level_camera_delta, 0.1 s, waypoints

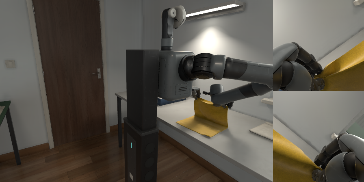R 619 389 1044, 30 93 19, 77 -36 53, 0, tips 18 44 121, 25 60 125, 6 61 125, -13 54 121. L 491 390 1239, 31 93 21, -77 37 -52, 0, tips 18 -45 120, 25 -62 125, 6 -61 124, -13 -55 121. Base. Camera 561, 0 26 97, 100 0 0

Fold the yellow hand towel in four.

R465516476507501489499t503523488i499481492m500490495r500500500 L465516478508500489500t503479489i499518493m500509496r500499500 B500500500
